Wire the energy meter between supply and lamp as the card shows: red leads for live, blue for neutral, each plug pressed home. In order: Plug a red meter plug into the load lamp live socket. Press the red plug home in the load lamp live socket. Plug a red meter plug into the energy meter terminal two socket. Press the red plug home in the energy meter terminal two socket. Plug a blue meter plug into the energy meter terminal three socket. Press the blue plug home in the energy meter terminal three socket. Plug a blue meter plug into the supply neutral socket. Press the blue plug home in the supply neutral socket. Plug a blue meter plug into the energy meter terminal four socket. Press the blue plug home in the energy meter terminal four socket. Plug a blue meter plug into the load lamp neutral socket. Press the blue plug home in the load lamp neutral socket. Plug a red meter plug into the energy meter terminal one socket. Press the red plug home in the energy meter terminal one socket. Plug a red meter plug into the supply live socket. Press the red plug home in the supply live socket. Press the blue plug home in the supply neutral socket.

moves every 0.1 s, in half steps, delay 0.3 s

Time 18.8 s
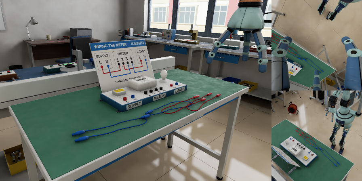C520 R577530395500600500435500424142t500418647i571541647m429541647e636433339

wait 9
R500502500t500501500i499500500m501500500
R500514500t500512500i490494500m510494500
R500526500
R500520500t500510499i491495499m509495499
Rt500507499i491495499m509495499
Rt500506500i490495500m510495500
Rt500505500i490494500m510494500
Rt500506500i489494500m511494500
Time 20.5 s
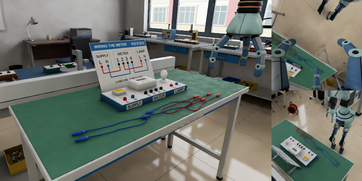C520 R577533395500600500435500424123t500430647i560535647m440535647e634433340

Rt500507500i490494500m510494500
Rt500508500i490494500m510494500 B506496500
Rt500509500i490494495m510494495 B516489500
Rt500509500i490494492m510494492 B528482500
Rt500509500i488493487m512493487 B538475500
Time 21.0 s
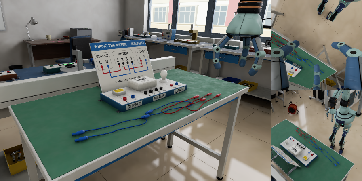C520 R577533394500600500435500424093t500440646i545526647m455526647e634433340

Rt500511495i490494490m510494490 B544471499
Rt500512492i490494494m510494494 B547468499
Rt500512489i491495498m509495498 B549467499
Rt500513491i495497500m505497500 B547469500
Rt500510494i496497500m504497500 B542473500
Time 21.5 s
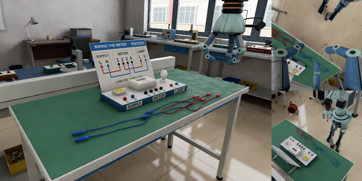C520 R572533413500600500435500424057t500455645i528516634m472516634e629433359

Rt500507497i496498500m504498500 B533478500
Rt500505499 B523484500
Rt500504500 B512492500
Rt500505500
Rt500503499i498499499m502499499
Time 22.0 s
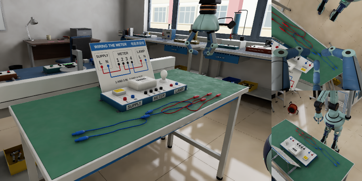C520 R564534441500600499435500424031t500473633i519511633m481511633e622433386

Rt500507497i492495495m508495495
Rt500502499i497498498m503498498
Rt500505498i494496496m506496496
Rt500499502i504502503m496502503
Ri505503503m495503503
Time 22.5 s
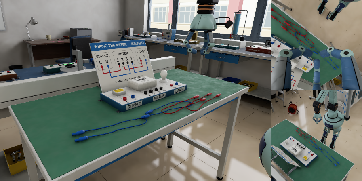C520 R564533443500600500435500424020t500480631i514509631m486509631e621433390

hold
hold
hold
R504512516503502497500
R506526536504504493500
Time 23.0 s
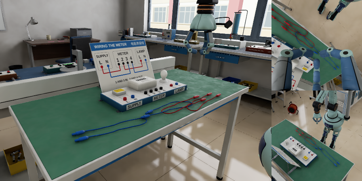C520 R564533444500600500435500424021t500481632i516509632m484509632e621433390

R509540557507504490500
R513548570510506488500
R516556578513508485500
R516558581515508484500
R514560583516508482500
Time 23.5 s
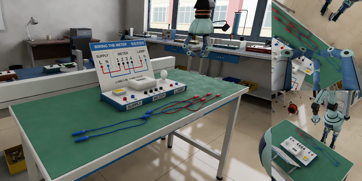C520 R565538451504600503434505425022t500481633i517510632m483510632e616435395

R515560584518508481500
R515560584519508482500
R516560581518508484500
R517564577518508484500
R516570573520508484500
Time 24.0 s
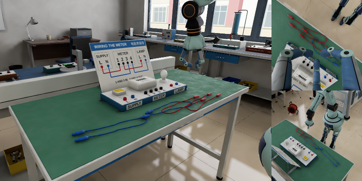C520 R570554474521597514431525432022t500481633i517510632m483510632e603442411

R516580564520508484500
R518586554519508485500
R520586539517506486500
R518582525515504489500
R512564513510502493500
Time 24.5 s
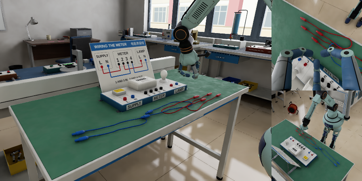C520 R575573494537589526431545443022t500481633i517510632m483510632e591456428

R510546507507502496500
R504524504
R500508500501500499500
hold
hold
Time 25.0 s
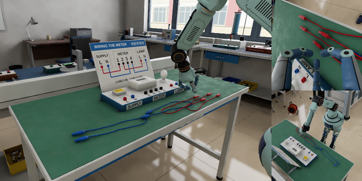C520 R580591501546582533433557452022t500481633i517510632m483510632e583470438

hold
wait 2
R507512504
R515524510
R521532513
R522536512
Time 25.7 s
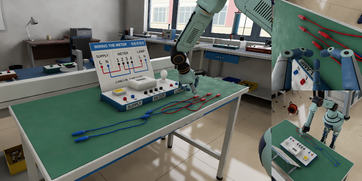C520 R580592501547582534434557452022t500481633i517510632m483510632e583471439

R519534512
R517528512
R511522509
R508514506t500506500i496498500m504498500
R506508503
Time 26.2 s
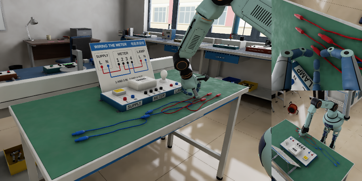C520 R585601504547582533434557452022t500481633i517510632m483510632e583477444

Rt500505500i496498501m504498500
R501506501t500504500i496499501m504498500
Rt500500499i499500500m501499499
Rt500503498i496499498m504498497
Rt500504498i495498497m505497497
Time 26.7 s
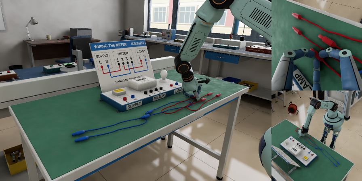C520 R587604505546582533434557452014t500486633i513507632m486508633e583479446

hold
Rt500505498m506497497
R501498501t500505497i494498496m506497496
R501488501
R501472501t500504497i492497495m507497495
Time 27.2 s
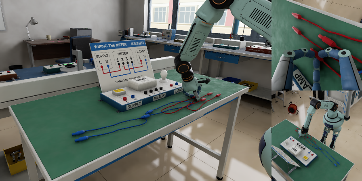C520 R587604505547582534434557452013t500486632i513506632m487507632e583479446

R500458500t500503499
R499446499
R501442499
R501446499
R500456500
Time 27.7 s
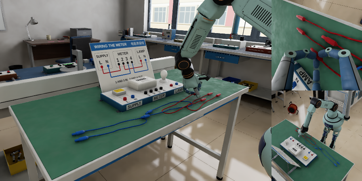C520 R587598506546582534434557452009t500490629i513506632m487506632e585475444

R499476501
hold
R500500500
hold
hold
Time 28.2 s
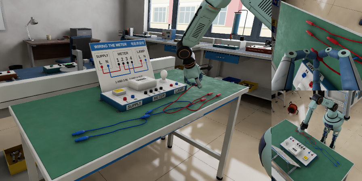C520 R587586505546582534434557452009t500491630i513506632m487506632e588467439

hold
R496478504499506514500
R490456510502510528500
R485444514501514540500
R482444516501516545500
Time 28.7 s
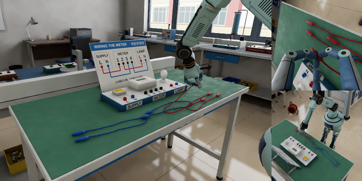C520 R587586505547582534434557452009t500491630i513506632m487506632e588467439

R478446520501518548500
R474450525498518548500
R468460527495518548500
R464468531494518549500
R461476534493518548500
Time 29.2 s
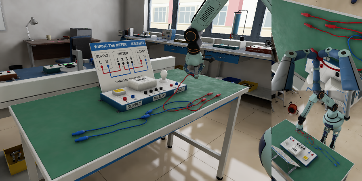C520 R582573509519593530412530464009t500491630i513506632m487506632e599455433

R461484534491518546500
R459492535490518548500
R458498534487518548500
R456508535484516548500
R458520534484516548500
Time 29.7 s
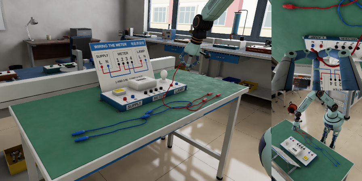C520 R571565517482595525403487480009t500491630i513506632m488506632e605454435

R466538529483516546500
R475554520481514547500
R485560514481512545500
R494560505483510538500
R500554500489506524500
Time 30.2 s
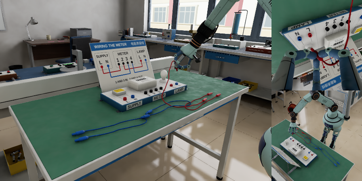C520 R559568526447583519416446501009t500491630i513506632m488506632e608464446

R501544499i491498495
R500524500
hold
hold
hold
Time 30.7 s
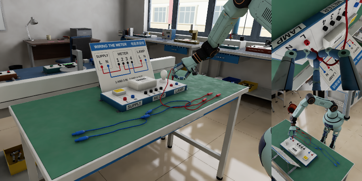C520 R557581528428568515434426514009t500491630i513506632m488506632e611477458

Rm507497496
hold
hold
hold
R500506497499502501500
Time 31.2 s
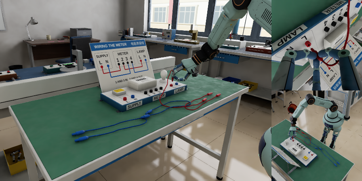C520 R557583528428568515434426514009t500491630i513506632m487506632e611478458

R500514497497502503500
R499516499496500501500
R500514500496498501500m508497495
R499512501
R497508503
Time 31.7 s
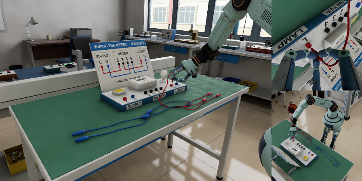C520 R557584528427567515435426516009t500491630i513506633m487506633e611479459

R496504504
R496504504
R497506503
R500508500
R501508499
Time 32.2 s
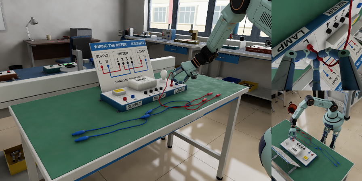C520 R556587528427567513435426516009t500491630i513506633m487506632e610482460

R501510499
hold
R500506500
hold
Ri491498494
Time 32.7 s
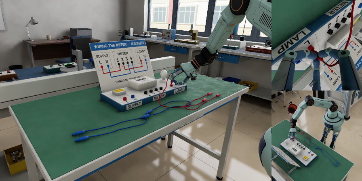C520 R556588528427567513435426516009t500492629i513506633m487507633e610483461

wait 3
Ri495499497m504498497
Ri499500500m501500500
Rt500498500i502501500m498501500
Rt500495500i504502500m496502500
Rt500490501i507504500m493504500
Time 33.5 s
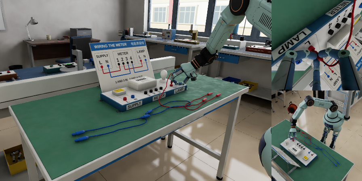C520 R556589528427567513435426516009t500492629i513506633m487507633e610483461

Rt500490502i505504500m495504500
Rt500493502m497502500
Rt500496502i500501500m500501500
hold
hold
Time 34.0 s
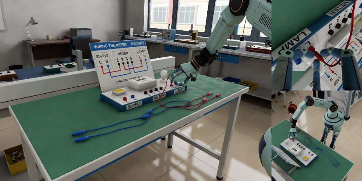C520 R556589528427567513435426516023t500483630i518510633m482510633e610483461

R499500501496504493500
R497500500491508484500
R494500500485510475500
R493500501480514467500
R494500503480518461500
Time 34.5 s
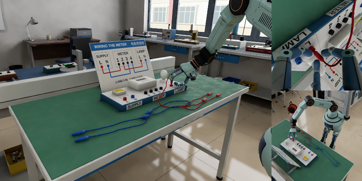C520 R556589529430570513433429519027t500479632i519511633m482511633e610483461

R493500501482520460500
R493500501483520461500
R494500503484520460500
R494500503487522460500
R493502501489522459500
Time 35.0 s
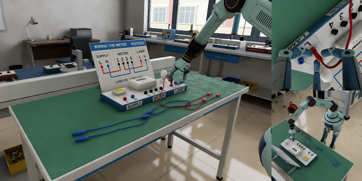C520 R555590529457590508419458540027t500479632i518511633m482511633e603481457

R493502501489520461500t500505500i496498500m504497500
R494500503491518467500
R497500503497514476500t500505500i496498500m504497500
R499502499t500504500i496498500m504498500
Rt500504500i496498500m504498500
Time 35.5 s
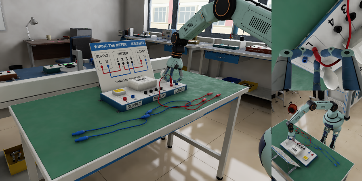C520 R555590529492600501419493559022t500481632i517509633m483510633e593488457

Rt500504500i501500500m505498500
Rt500499500m504497500
Rm504497500
Rm502499500
Rt500503499i496498498m502499498
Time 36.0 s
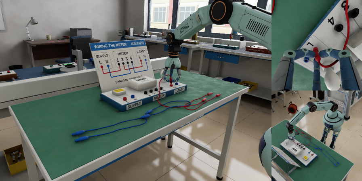C520 R555590529500600500422500562012t500487633i514508633m489506633e590492458

Rt500505498i495498497m503498496
R501500501500500508500t500506497i493496496m505497495
R507500502498500524500t500508495i489494493m510495492
R507502502496502525500t500512492i484491488m515492488
R504508502t500514490i482490485m517490485
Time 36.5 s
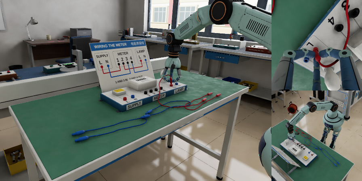C520 R555590529499600500422499562010t500487632i514508632m491505632e590492458

R500514500498500504500t500513491i483490487m516490486
R497520500t500515490i482489485m518489484
R497524500t500517488i480488482m520488481
R497526500t500518487i478487480m522487479
R496522498
